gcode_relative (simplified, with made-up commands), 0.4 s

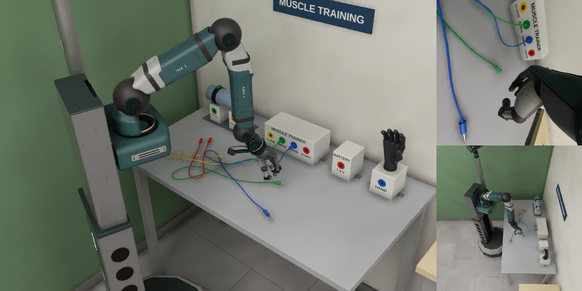R 497 -116 91, 3 -50 -87, 85 46 -24, 11, tips 17 28 107, 17 65 108, 6 43 74. Base. Camera -254 -1352 1228, 33 76 -56, 90 -44 -6

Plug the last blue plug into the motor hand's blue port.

G91 G1 X-48.9 Y-42.1 Z-26.0 A7.9 B-6.1 C-20.9 S11.1
